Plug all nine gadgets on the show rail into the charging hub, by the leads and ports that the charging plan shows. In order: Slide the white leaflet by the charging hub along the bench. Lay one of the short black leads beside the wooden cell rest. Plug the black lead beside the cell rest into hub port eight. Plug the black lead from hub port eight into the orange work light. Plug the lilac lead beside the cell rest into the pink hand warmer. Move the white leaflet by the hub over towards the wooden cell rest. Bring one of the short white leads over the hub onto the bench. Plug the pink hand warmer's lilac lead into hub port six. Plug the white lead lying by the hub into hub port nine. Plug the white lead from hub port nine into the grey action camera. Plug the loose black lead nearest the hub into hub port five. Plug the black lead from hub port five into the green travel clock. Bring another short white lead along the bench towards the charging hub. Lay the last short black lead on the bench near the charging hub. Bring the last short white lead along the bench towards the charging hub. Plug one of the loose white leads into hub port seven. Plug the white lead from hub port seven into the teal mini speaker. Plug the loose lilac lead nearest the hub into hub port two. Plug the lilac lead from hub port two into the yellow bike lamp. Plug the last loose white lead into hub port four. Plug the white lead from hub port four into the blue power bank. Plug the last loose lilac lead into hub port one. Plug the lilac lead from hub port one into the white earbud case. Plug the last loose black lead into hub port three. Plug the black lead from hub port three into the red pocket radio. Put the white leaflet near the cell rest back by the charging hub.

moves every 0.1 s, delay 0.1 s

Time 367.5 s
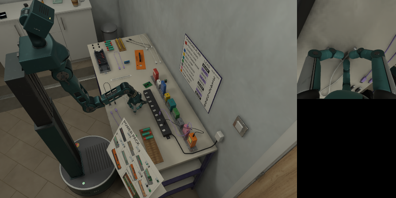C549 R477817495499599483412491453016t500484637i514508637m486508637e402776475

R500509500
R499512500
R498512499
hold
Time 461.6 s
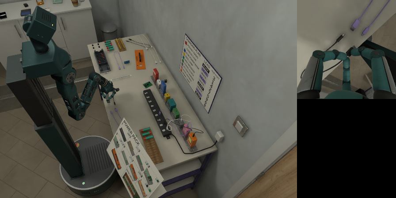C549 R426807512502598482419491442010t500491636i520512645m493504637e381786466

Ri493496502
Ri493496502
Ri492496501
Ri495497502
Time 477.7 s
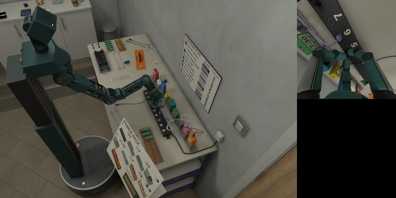C549 R517801492514599502425509565002t500491636i511506653m494504634e436766485

R500504500
R500505500
R500507500
R500509500
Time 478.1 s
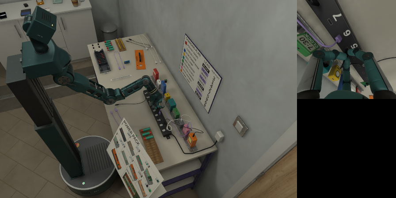C549 R517803492514599501425509565002t500491636i511506653m494504634e436766485

R499511500
R499514500
R499516500
R499517500
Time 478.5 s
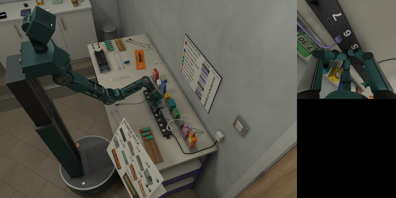C549 R517804492515599502425510565002t500491635i511506653m494504633e435766485

hold
R499513500
hold
hold
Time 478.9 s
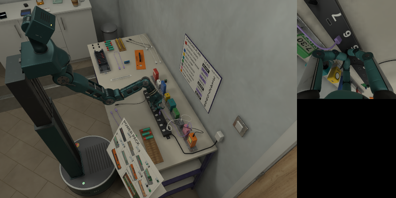C549 R518805492515599502425510565002t500491635i511506653m494504632e435767484

R498508500
R498503500
R499500501
R500498501
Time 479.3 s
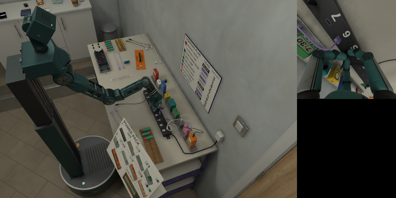C549 R517805492514599502425510565002t500491635i511506653m494504633e435767484

R500497501
hold
hold
hold
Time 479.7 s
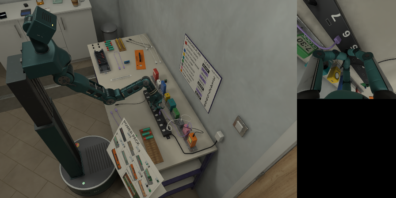C549 R517804492513599501425509565002t500491636i511506653m494504635e435767484

Rt500496500i501501486m495503502
R500500500t500490501i505503484m490506502
Rt500488501m488507502
Rt500491500i505503495
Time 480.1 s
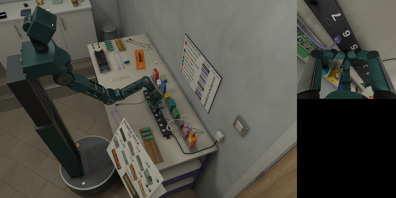C549 R517804492514599502425509565011t500485637i511507639m488507636e435767484

R500499500t500499500m498501501
R499497500m501499500
R499493500t500503500
R498488500
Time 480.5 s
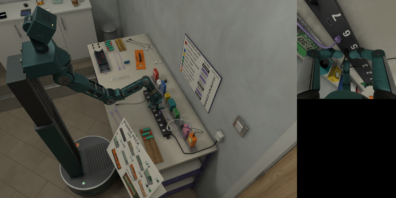C549 R517803492514599501425509565020t500481637i515509637m484509637e435766485

R497480500m501499500
R496473500
R496468499
R495468499
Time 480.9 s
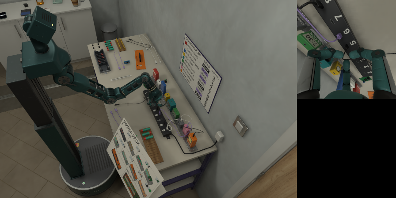C549 R516794492514599502425510565018t500482637i515509637m485509637e436766485

R497479499
R499492500
hold
hold
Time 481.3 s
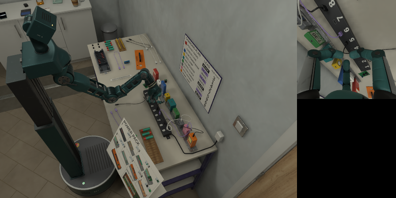C549 R515787492514599502425509565018t500482637i515509637m485509637e439764486

hold
hold
hold
hold
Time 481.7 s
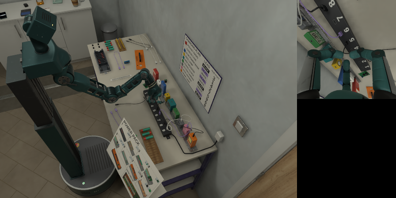C549 R515787492514599501425509565018t500482637i515509637m485509637e439764486

hold
R500499500
R500495500e500495500
R500489500e500488500
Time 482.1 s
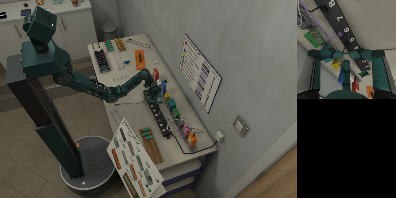C549 R515787492513599501425509565018t500482637i515509637m485509637e439764486

R500481500e500481500
R499476500e501478500
R500472500e502476501
R500475500e501477500
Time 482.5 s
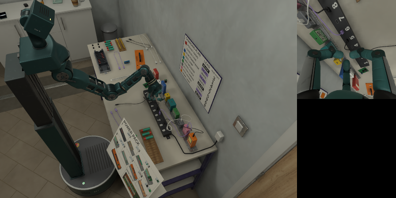C549 R515778492514599502425509565018t500482637i515509637m485509637e439757486

R500477500e501477500
R500479500e500478500
R500478500e500478500
R500478500e500478500
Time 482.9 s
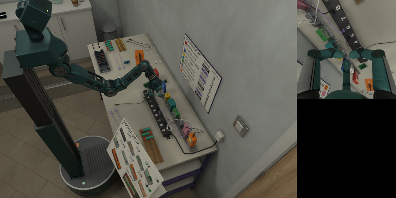C549 R515768492514599501425509565018t500482637i515509637m485509637e439747486

R500478500e500478500
R500479500e500478500
R500482500e499479500
R500487500e498482499
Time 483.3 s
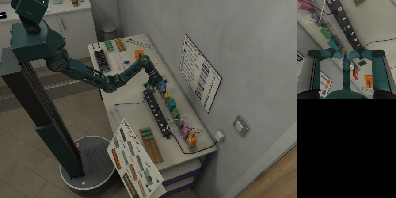C549 R515759492514599501425509565018t500482637i515509637m485509637e439738486

hold
hold
hold
hold
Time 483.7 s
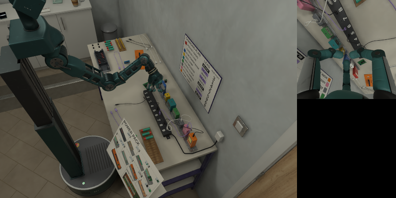C549 R515757492513599501425509565018t500482637i515509637m485509637e438733486

hold
R492506503500501501500t500501499i499499499m501500499
R483515507500501503500i499500500m501500500
R472525511499502505500t500501500
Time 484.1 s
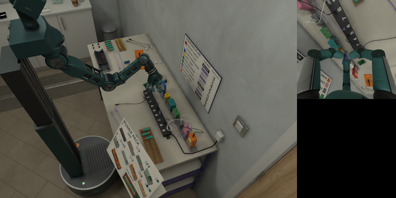C549 R513759493512599501425508566017t500483636i514508636m485508636e438734486

R465531513499503506500
R460535515499503506500
R459535515499503506500
R458533513499503506500
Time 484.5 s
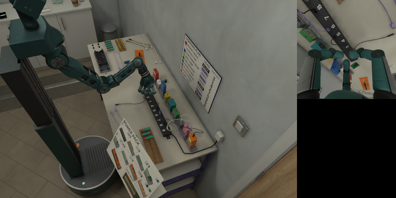C549 R498772498505600500427503569016t500484637i514508637m486508637e428741487

R458533512499503506500
R457533512499502506500
R457532512499502506500
R456531512499502506500
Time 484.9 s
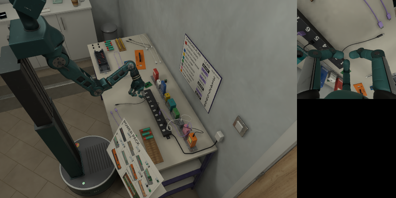C549 R480786503497600498430499571016t500484637i514508637m486508637e416747486

R455530511499502506500
R455530510500502506500
R455529509500502506500
R460524507499501505500
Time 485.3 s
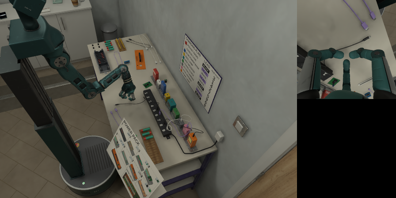C549 R461799508489599497432494573016t500484637i514508637m486508637e405752484

R467519505499501504500
R476514504
R483510503500500502500
R490506501
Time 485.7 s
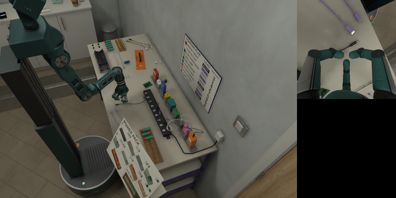C549 R448806510484599496433492574016t500484637i514508637m486508637e397754481

R496503500
R499501500
hold
hold
R495513498500501500500
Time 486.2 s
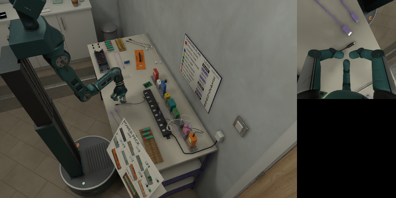C549 R446807510483599496433492574016t500484637i514508637m486508637e396754481

R491526497
R492528497
R498520499
R500513500
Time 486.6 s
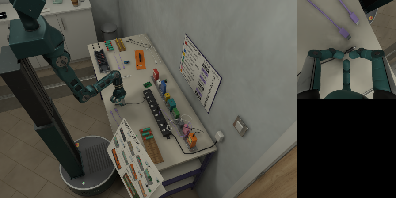C549 R444815509483598496434492575016t500484637i514508637m486508637e394754479

R501510501
R500509501
R500510500
R501509500
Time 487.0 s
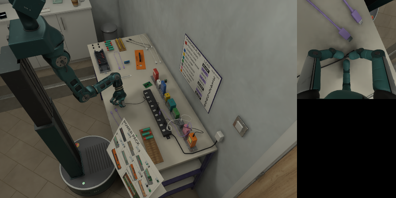C549 R444819509483599496434492575015t500484637i513508633m486508637e395754479

Ri503502507
R501508500i503502508
Ri504502509
Ri505503510
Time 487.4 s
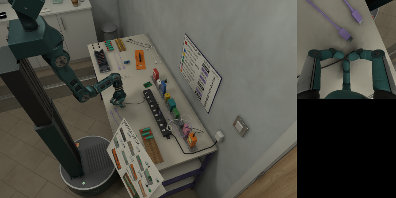C549 R444820509483599496434492575014t500484636i512507631m486508636e395754480

Rt500501500i506504510m501500500
Rt500505500i501501507m504498500
Ri501500506
Rt500505500m504498500
R501508500t500505500m504498500
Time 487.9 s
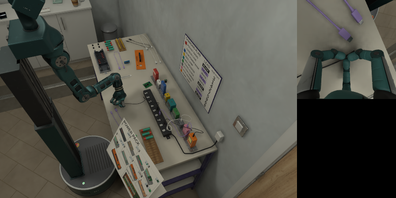C549 R444820509483599496434491575007t500488636i510506631m489506636e395754480

Ri501501506m504498500
Rt500499500m499500500
Rt500499500
hold
Ri502501506
Rt500504498i501501504m505497497
Rt500510493i494497499m513492490
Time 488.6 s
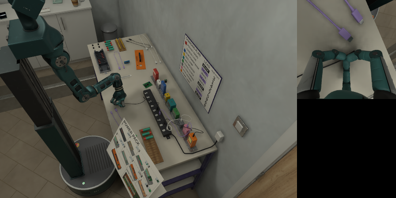C549 R444820509483599496434492575004t500490636i508505630m490506636e395754480

Rt500515488i488493493m520489482
Rt500513490i489494495m517490485
Rt500511493i493496499m514492489
Rt500508494i496498501m511494492
R500506499500500501500t500506496i499499503m508496495
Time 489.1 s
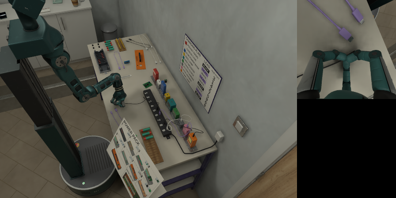C549 R444820510484599496434492575001t500492635i507504628m492505635e395754480

R500505499t500503498i502501505m505497497
R500502499t500502499i503502506m503498499
R500500499
R500497499
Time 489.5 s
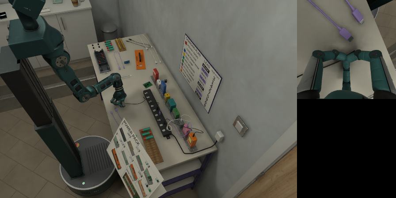C549 R444820510483598497434491575002t500491636i507504629m492505636e395754480

R500494500t500503498i502501504m504498497
R499490500t500503498
R499485500t500504498i500500501m505497496
R500481500i499499500
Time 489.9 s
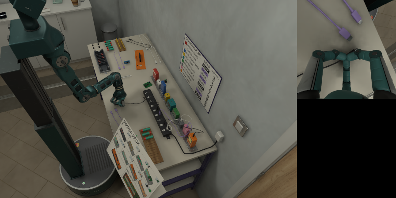C549 R444817509483598497434491575002t500491636i509505633m492505636e394754479

R500480500t500505497i498499499m506496495
R500481500t500506497i497498499m507496495
R500485500t500506496m508495494
R501491500t500507495i497498498m509495493
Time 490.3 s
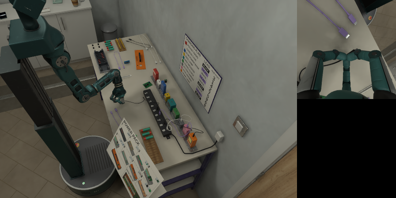C549 R444809509483598497434491575001t500492636i508505633m492505636e394754479

R500496500t500508495i496498497m510494492
R500499500i495497497
Rt500509494i495497496m511494491
Ri494497496m512493491
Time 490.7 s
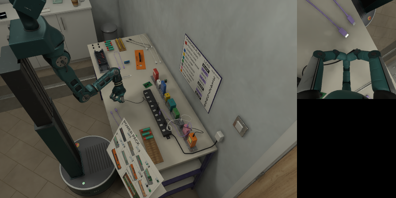C549 R444807509483598497434491575001t500492637i507504633m492505637e394754479

Rt500510493i493496500m513493490
Ri503502506
Ri504502506
Ri508504507
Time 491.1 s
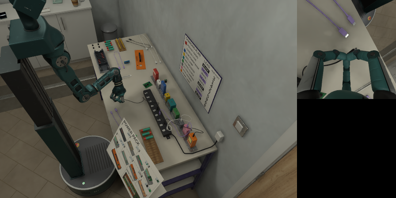C549 R444807509483598496434491575000t500492637i507504635m492505637e394754479

Ri509505507
Ri511506508
Ri511506508
Ri511506507
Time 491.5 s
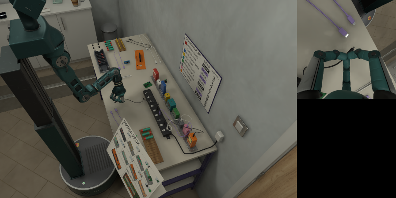C549 R444807509483598496434491575002t500493637i510506639m492505638e394754479

hold
Ri497498502
Ri497498503
Ri498499503
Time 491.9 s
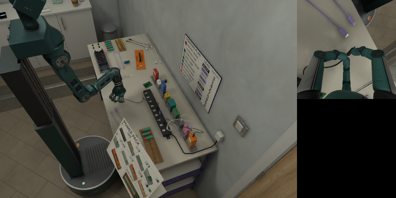C549 R444807509483598496434491575009t500493637i520511646m492505637e394754479

Ri498499503
Ri492496501
Ri492496501
Ri492496501
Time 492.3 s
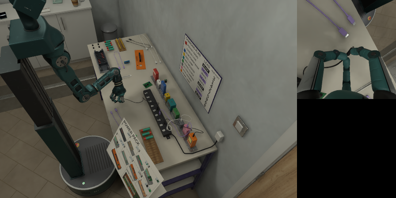C549 R444807509483598496434491575008t500493637i517510650m492505638e394754479

Ri492496500
Ri492496500
Ri492496500
Ri492495499
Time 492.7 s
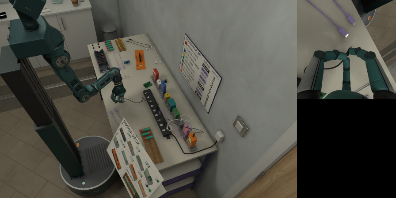C549 R444807509483598496434491575005t500493637i514508653m492505638e394754479

hold
hold
hold
hold
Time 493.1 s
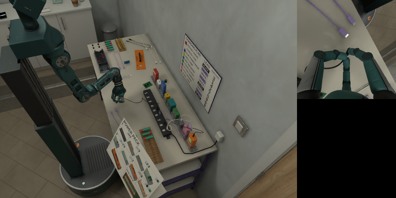C549 R444807509483598496434491575004t500493637i512507655m492505638e394754479

R505490497500499498500
R511478494500498496500
R517465491500498494500
R521456488501498493500
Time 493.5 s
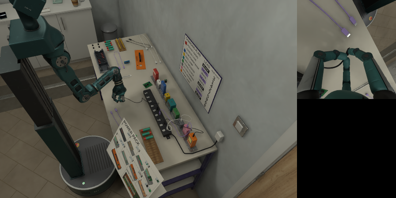C549 R446803508486599496433493574004t500493637i512507655m492505638e395754479

R524452487501497492500
R525452487501497491500
R526453488500498491500
R528453489500498491500
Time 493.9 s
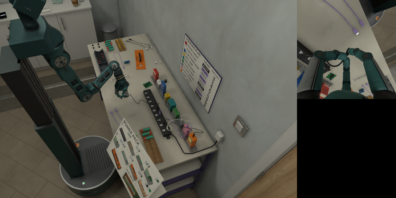C549 R456784503497600498430500571004t500493637i512507655m492505638e398754480

R530454489500499491500
R531456489501499491500
R533457490501499491500
R536459491500499492500
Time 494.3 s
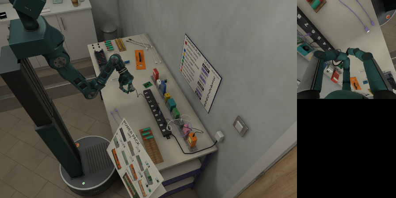C549 R468764499510599499429508570004t500493637i512507655m492505638e407751484

R539461492500500492500
R541464492500500492500
R543467492500500492500
R545470493500500493500
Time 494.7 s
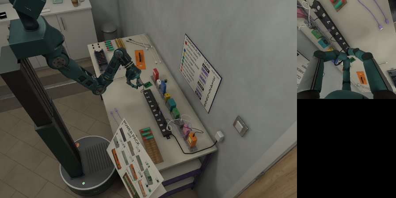C549 R485748495521598499430516569004t500493637i512507655m492505638e421744488

R548474493500499494500
R550478493501499494500
R553484493501499494500
R554491493501498495500
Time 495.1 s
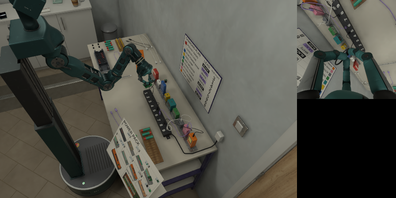C549 R505737492529596500431521569004t500493637i512507655m492505638e435735489

R555501493501498496500
R554510493502498497500
R550520493503498497500
R546529493503498498500
